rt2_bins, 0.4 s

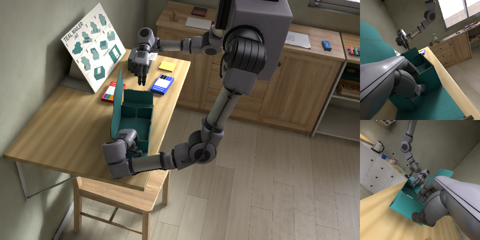R 385 -223 1110, 1 45 -90, 1 90 45, 34, tips 15 22 124, 23 72 126, 5 71 125, -11 40 66, -27 38 60. L 370 103 1021, -21 -36 -91, -2 93 -37, 0, tips 16 -43 123, 21 -56 125, 5 -53 126, -12 -43 55, -28 -40 50. Base. Camera 232 1193 2133, -2 -76 -66, -99 -6 10

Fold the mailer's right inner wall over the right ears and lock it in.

0 128 128 128 128 128 128 165 128 128 128 128 128 128 128 128 128 128 128 128 128 128 128 128 128 130 128 128 128 254 128 128 128 128 128 128 128 128 128 128 128 128 128 128 128 128 128 128
